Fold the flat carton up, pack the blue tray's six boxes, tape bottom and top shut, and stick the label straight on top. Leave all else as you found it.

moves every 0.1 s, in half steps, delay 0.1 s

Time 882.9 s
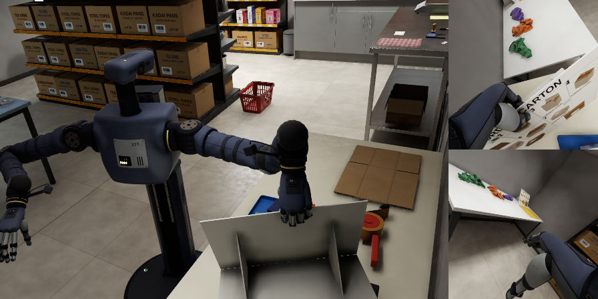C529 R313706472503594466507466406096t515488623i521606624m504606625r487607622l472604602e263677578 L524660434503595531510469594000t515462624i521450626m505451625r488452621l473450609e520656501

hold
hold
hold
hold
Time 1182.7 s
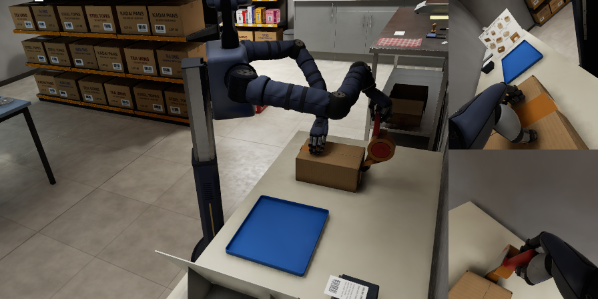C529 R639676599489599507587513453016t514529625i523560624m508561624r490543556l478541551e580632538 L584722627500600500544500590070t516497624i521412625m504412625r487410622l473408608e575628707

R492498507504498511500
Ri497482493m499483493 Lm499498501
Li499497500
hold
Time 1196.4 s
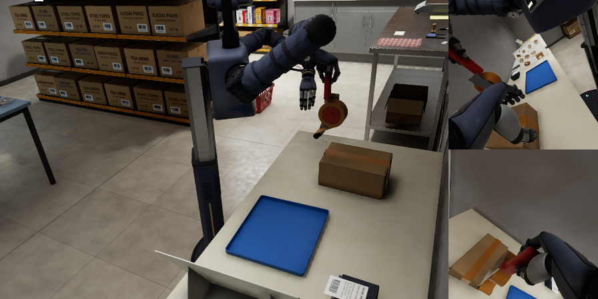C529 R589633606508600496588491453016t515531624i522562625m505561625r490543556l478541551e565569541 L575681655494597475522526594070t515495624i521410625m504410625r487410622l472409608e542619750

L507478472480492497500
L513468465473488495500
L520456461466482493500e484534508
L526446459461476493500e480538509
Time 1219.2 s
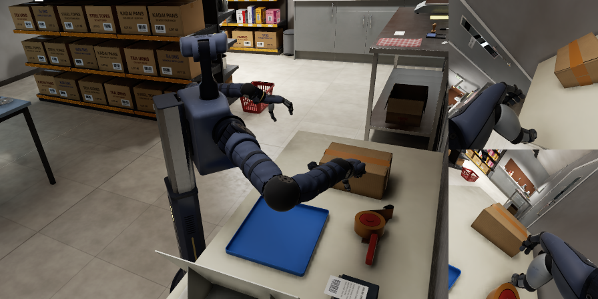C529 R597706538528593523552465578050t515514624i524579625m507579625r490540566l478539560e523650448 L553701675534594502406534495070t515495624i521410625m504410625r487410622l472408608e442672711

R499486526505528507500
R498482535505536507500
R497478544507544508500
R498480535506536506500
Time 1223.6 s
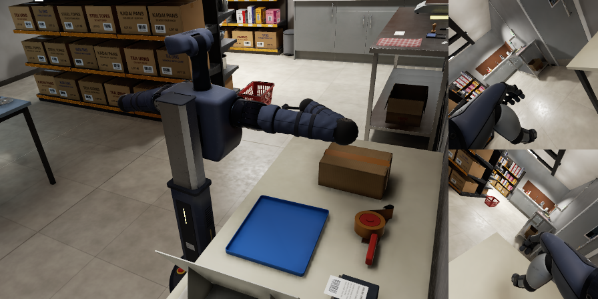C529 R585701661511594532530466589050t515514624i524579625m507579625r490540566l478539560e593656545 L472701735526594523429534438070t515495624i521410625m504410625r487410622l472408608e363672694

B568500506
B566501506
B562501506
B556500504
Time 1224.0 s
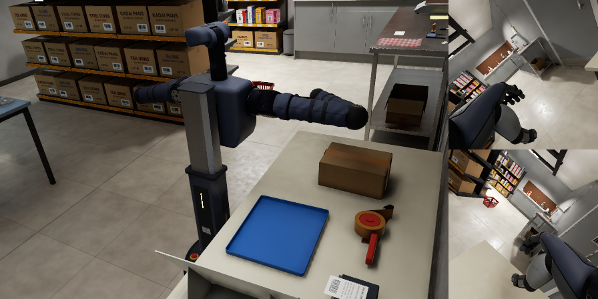C529 R600701687510594532528466590050t515514624i524579625m507579625r490540566l478539560e609656571 L486701759525594523430534437070t515495624i521410625m504410625r487410622l472408608e377672717

B550500502
B543500504
B535500504
B527500502
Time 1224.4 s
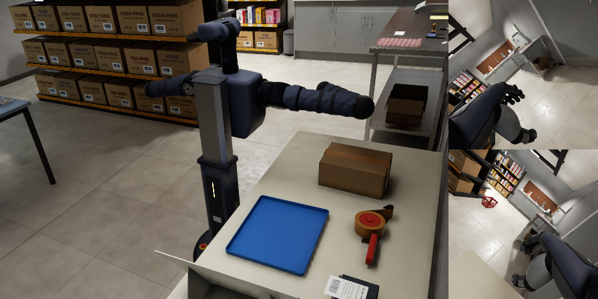C529 R610701704510594532527466590050t515514624i524579625m507579625r490540566l478539560e620656588 L495701775525594523431534436070t515495624i521410625m504410625r487410622l472408608e387672732

B518500501
B508500500
B501500497
B499500490
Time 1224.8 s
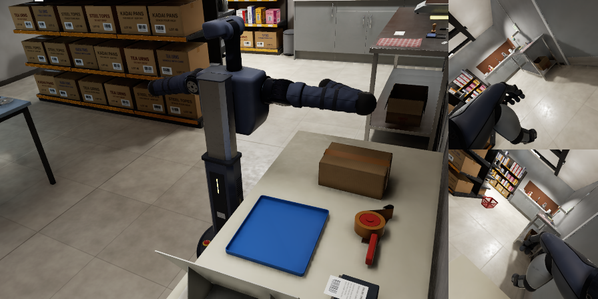C529 R612701708510594532527466590050t515514624i524579625m507579625r490540566l478539560e623656593 L497701779525594523431534436070t515495624i521410625m504410625r487410622l472408608e389672736

B499500483
B498500476
B498500470
B498500464
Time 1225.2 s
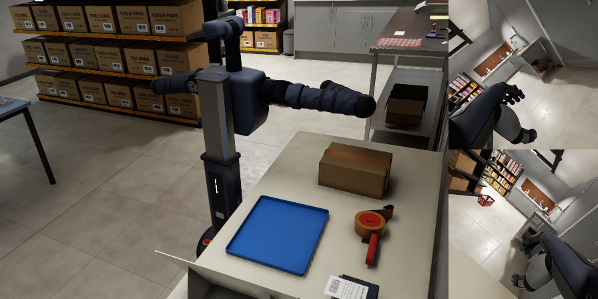C529 R616701700512594532533466588050t515514624i524579625m507579625r490540566l478539560e619656584 L505701778526594522427534441070t515495624i521410625m504410625r487410622l472408608e395672741

R499498496 L501498497 B497500459
B496500454
B496500448
R502500499 L500500500 B497500443
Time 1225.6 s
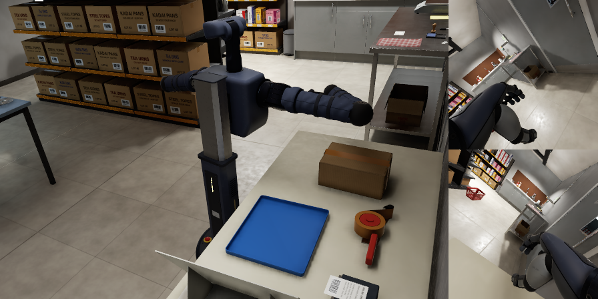C529 R621701681516594530544466583050t515514624i524579625m507579625r490540566l478539560e609656566 L523701773529594518420534451070t515495624i521410625m504410625r487410622l472408608e409673752

B496501438
B495501434
R499500498 B495501430
L499498498 B495501426
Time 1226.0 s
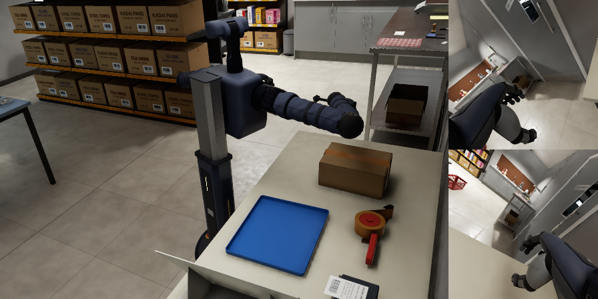C529 R626701653522594526560466573050t515514624i524579625m507579625r490540566l478539560e590656542 L547701763532594512412534468070t515495624i521410625m504410625r487410622l472408608e431673765

R499500498 B495501423
B495501420
B495501418
B494501417
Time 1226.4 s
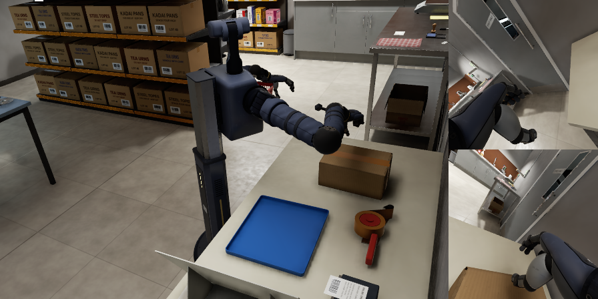C529 R623701618527594520575466556050t515514624i524579625m507579625r490540566l478539560e562656519 L573701744534594504407534490070t515495624i521410625m504410625r487410622l472408608e461673774

B494501416
B494501415
L500500500 B495501414
B495501415
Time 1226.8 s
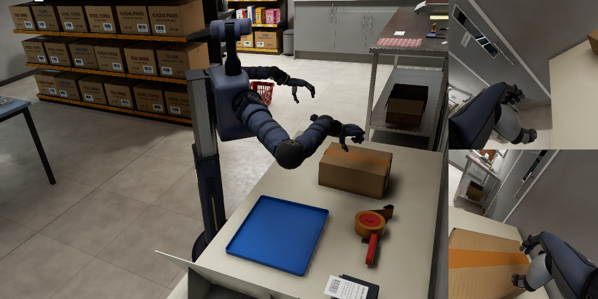C529 R611701583531594513587466535050t515514624i524579625m507579625r490540566l478539560e527656503 L595701717534594495407534514070t515495624i521410625m504410625r487410622l472408608e494673775

B495501417
B494501418
B494501420
B495501423
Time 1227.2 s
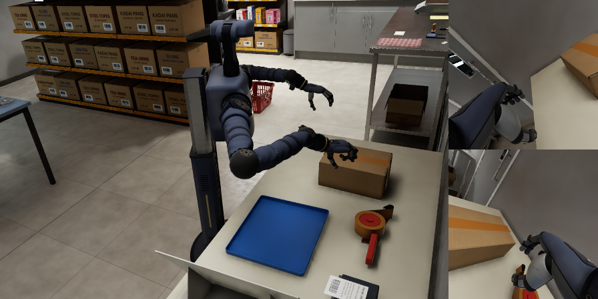C529 R591701553534594504593466512050t515514624i524579625m507579625r490540566l478539560e490656497 L609701687531594487413534537070t515495624i521410625m504410625r487410622l472408608e525673768

B496501426
B496501429
B496501433
B496501438
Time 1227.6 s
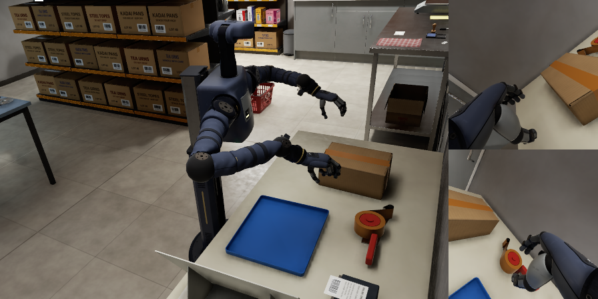C529 R572701534534594498594466494050t515514624i524579625m507579625r490540566l478539560e465656497 L615701662528594481422534553070t515495624i521410625m504410625r487410622l472408608e545673759

B496501442
B497501447
L501500502 B497501453
R503500501 B498501459
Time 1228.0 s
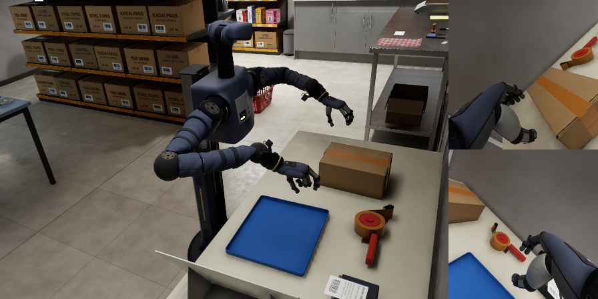C529 R549701520533594492591466477050t515514624i524579625m507579625r490540566l478539560e434656504 L615701637524594476433534566070t515495624i521410625m504410625r487410622l472408608e567673743

B498501465
B498501471
L501500502 B499501477
B499501484
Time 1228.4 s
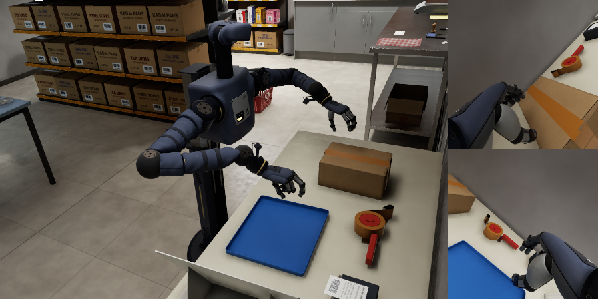C529 R537701514532594489589466469050t515514624i524579625m507579625r490540566l478539560e422656509 L614701626522594474439534572070t515495624i521410625m504410625r487410622l472408608e575673735

R503500501 L501500502 B500501490
hold
hold
hold
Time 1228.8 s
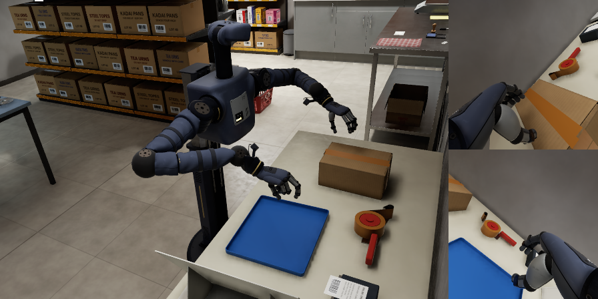C529 R535701513532594488588466467050t515514624i524579625m507579625r490540566l478539560e420656510 L613701624522594474441534573070t515495624i521410625m504410625r487410622l472408608e577672734

hold
R488502455499500498500t500502500i500499500m499499500 B500500500
R478504410499500496500t500510500i500495500m499491500
R471504389498502494500t500507500
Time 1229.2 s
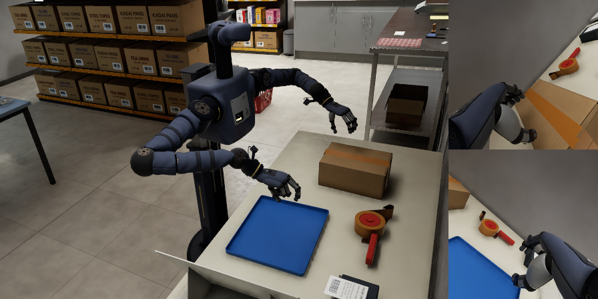C529 R533702504533594488588465467045t515517624i524577625m506576625r490540566l478539560e416654512 L613701624522594473441534573070t515495624i521410625m504410625r487410622l472408608e577672734

R471504389497502492500i500496500m500496500
R473506391495502493500t500503500i500496500m500498500
R478510393495502491500t500503500i500496500
R484514397493502488500t499500500i500501500m501500500
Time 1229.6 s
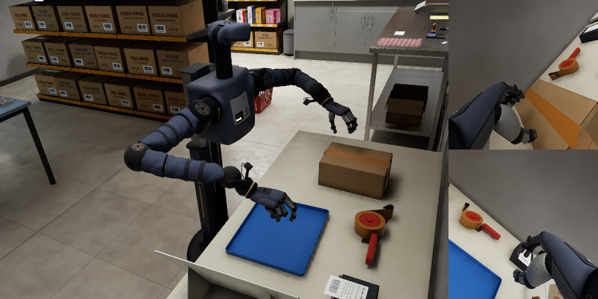C529 R528703480538591485585459467033t515523624i524571625m506570625r490540566l478539560e413652513 L613701624522594473441534573070t515495624i521410625m504410625r487410622l472408608e577672734

R490520402493504486500t500505499i500498500m500497500r500501499l500500499
R505532407489506476500t500501500i500501500m500500501r500501500l501500500
R521548418483506466500t501507499i499497500m500498500r500500499l501500499
R538562440481508460500t500499500i500501500m500499500r500500501l501500500
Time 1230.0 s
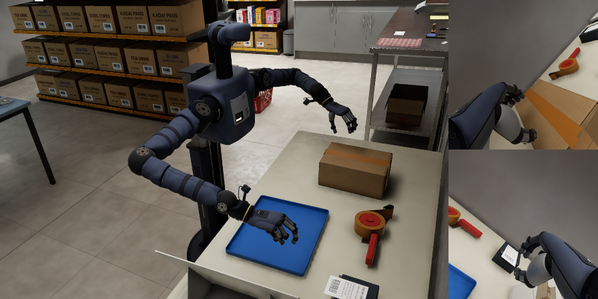C529 R529708463550584478577446468030t515525624i524571625m506569625r490541565l479539559e416655512 L613701624522594473441534573070t515495624i521410625m504410625r487410622l472408608e577672734

R549568459480510456500i500498501m500500499
R556574473477512453500i500499500m500501500e571614496
R560572485477510453500
R543552495487508469500
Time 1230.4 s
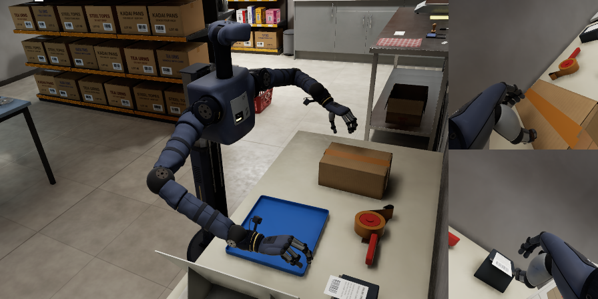C529 R542723453574555461549417475030t515525624i523569625m506569625r490540566l479539559e433680509 L613701623522594474441534573070t515495624i521410625m504410625r487410622l472408608e577672734

R520520501
R503502503
hold
hold
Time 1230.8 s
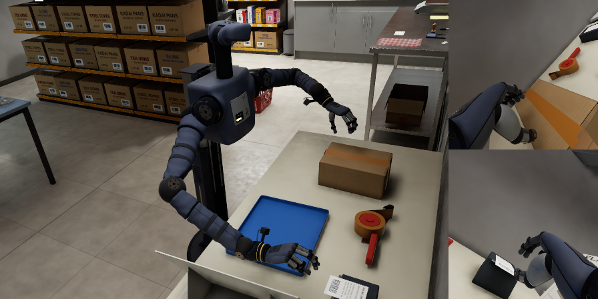C529 R544726453576550459544414476030t515524624i523569625m506569625r490540566l479539559e437684510 L613701624522594473441534573070t515495624i521410625m504410625r487410622l472408608e577672734

hold
hold
hold
R501500502
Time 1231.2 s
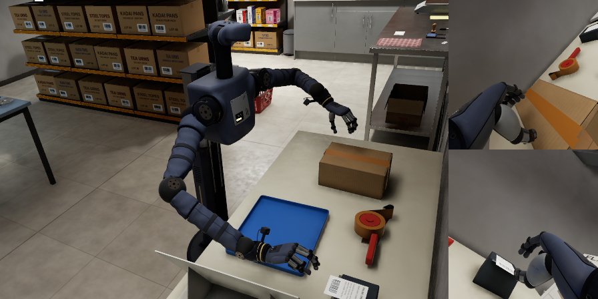C529 R544726453576551459544414475030t515524624i523569625m506569625r490540566l479539559e437684510 L613701623522594474441534573070t515495624i521410625m504410625r487410622l472408608e577672734

hold
hold
hold
R512520493
R527542486
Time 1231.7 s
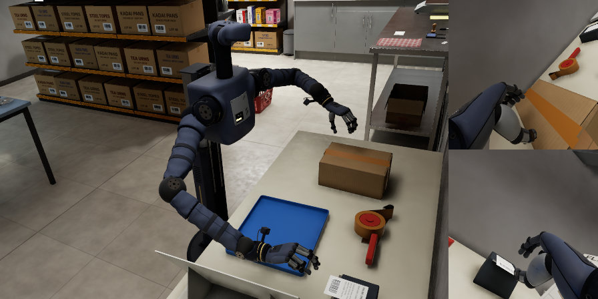C529 R545726453576550459544414475030t515524624i523569625m506569625r490540566l479539559e438686510 L613701623522594473441534573070t515495624i521410625m504410625r487410622l472408608e577672734

R534548481
R534538481497500499500
R531524485
R529512485500500500500
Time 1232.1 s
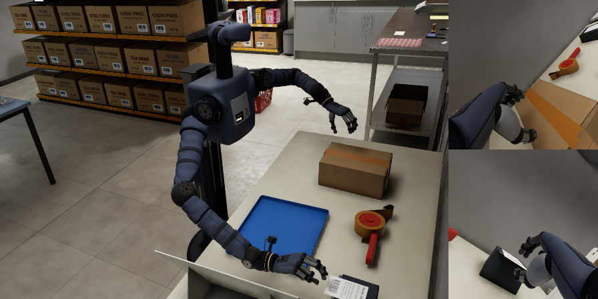C529 R552735449576550459544413476030t515524624i523569625m506569625r490540566l479539559e451692511 L613701623522594474441534573070t515495624i521410625m504410625r487410622l472408608e577672734

R528506483
R528504483
R517502489
hold
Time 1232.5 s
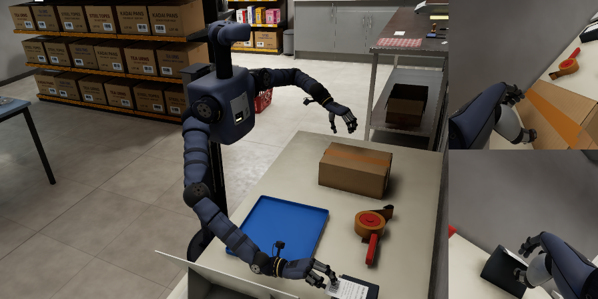C529 R558737446576550459544413476030t515524624i523569625m506569625r490540566l479539559e458694512 L613701623522594474441534573070t515495624i521410625m504410625r487410622l472408608e577672734

hold
hold
R500500500
hold
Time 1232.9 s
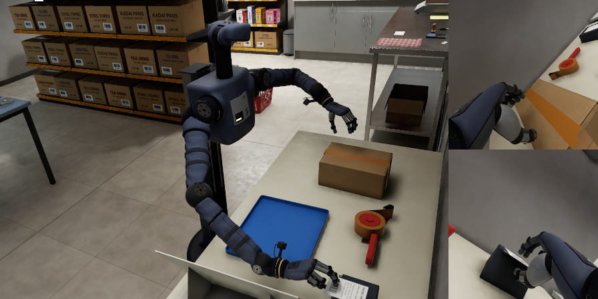C529 R558737446576550459544413476030t515524624i523569625m506569625r490540566l479539559e458694512 L613701623522594473441534573070t515495624i521410625m504410625r487410622l472408608e577672734

R500500500
hold
hold
Rt500504500i500496500m500495500
hold
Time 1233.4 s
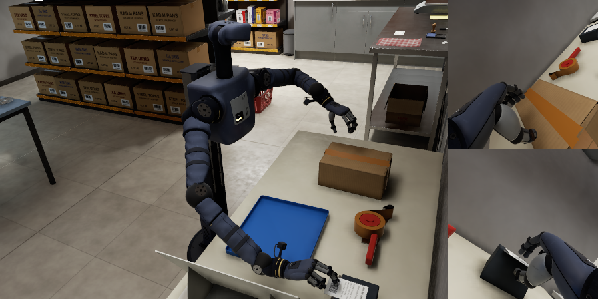C529 R558737446576550459544413476028t515525624i523568625m506568625r490540566l479539559e458694512 L613701623522594474441534573070t515495624i521410625m504410625r487410622l472408608e577672734

Ri500496500m500495500
Rt500503500i500496500m500495500
Ri500496500m500495500
Rt500503500i500496500m500495500
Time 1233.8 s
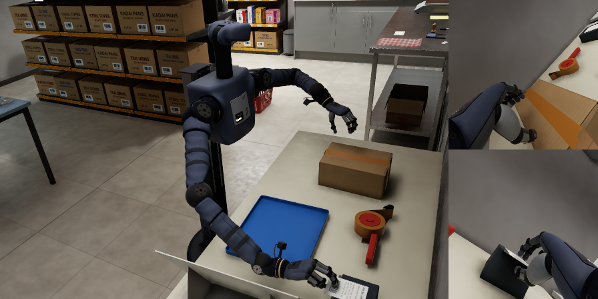C529 R558737446576550459544413476017t515530624i523563625m506561625r490540566l479539559e458694512 L613701623522594474441534573070t515495624i521410625m504410625r487410622l472408608e577672734

Rt500503500i500496500m500495500
Rt500503500i500496500m500495500
Rt500503500i500496500m500495500
Rt500503500i500496500m500500499
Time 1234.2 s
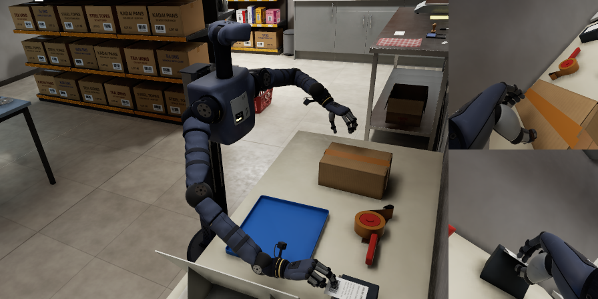C529 R558737446576550459544413476009t515533624i523558625m506556626r490540566l479539559e458694512 L613701624522594473441534573070t515495624i521410625m504410625r487410622l472408608e577672734

Rt500503500i500495500m500501499
Rt500504500i500495500
Ri500500499
Rt500504500i500501499
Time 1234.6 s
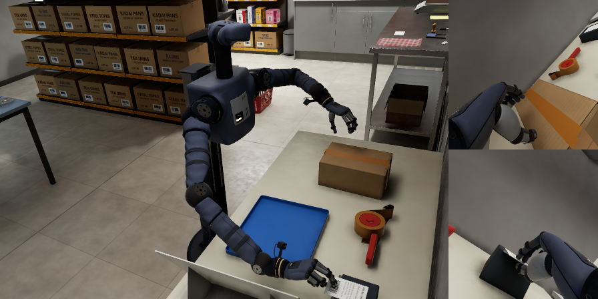C529 R558737446576550459544413476004t515537624i524555626m506557625r490540566l479539559e458693512 L613701624522594473441534573070t515495624i521410625m504410625r487410622l472408608e577672734

Rt500504500
Rt500504500
R500500500t500501500i499499500m500499500
Rt500506498i499496499m500496499r500500498l500500499
